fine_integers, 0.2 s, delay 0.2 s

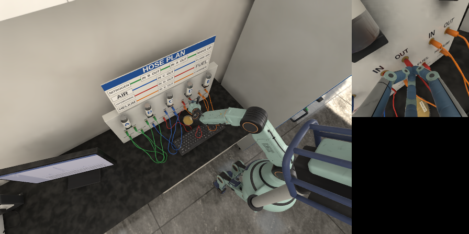R 669 128 171, 78 -36 -51, -62 -47 -62, 0, tips 0 -3 147, 6 7 149, -6 7 150. Base. Camera 169 609 1216, 38 -26 -89, -54 -84 1
66923,12819,17054,-20963,15010,-14429,0,0,-250,14709,612,741,14912,-551,695,14959,0,0,0

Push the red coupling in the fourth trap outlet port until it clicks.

68879,13009,17445,-20913,14930,-14467,424,0,740,14212,-971,-560,13860,1106,-658,13845,0,0,0
